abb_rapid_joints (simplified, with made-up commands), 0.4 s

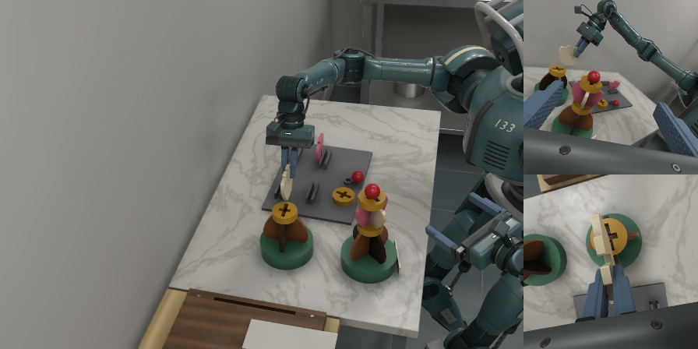R joints 95 27 -76 70 -86 88 -13, 591 -105 221, 18 30 -94, 84 -54 -2, 8. L joints 21 37 31 119 -59 90 -18, 360 256 318, 27 -96 -7, -94 -28 18, 110. Torso joints 381. Base. Camera 931 1029 1206, -18 -75 -64, -96 29 -7
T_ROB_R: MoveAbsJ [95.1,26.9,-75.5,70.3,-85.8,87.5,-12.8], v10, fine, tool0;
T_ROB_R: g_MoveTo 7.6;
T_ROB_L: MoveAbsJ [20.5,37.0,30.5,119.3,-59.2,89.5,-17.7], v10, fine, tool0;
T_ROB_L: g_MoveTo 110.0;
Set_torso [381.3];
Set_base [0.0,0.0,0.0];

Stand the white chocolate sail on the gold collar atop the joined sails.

T_ROB_R: MoveAbsJ [94.7,20.6,-76.5,62.8,-87.2,85.6,-14.6], v100, fine, tool0;
T_ROB_R: g_MoveTo 5.3;
T_ROB_L: MoveAbsJ [20.5,37.0,30.6,119.3,-59.1,89.6,-17.7], v10, fine, tool0;
Set_base [0.0,-0.1,0.0];
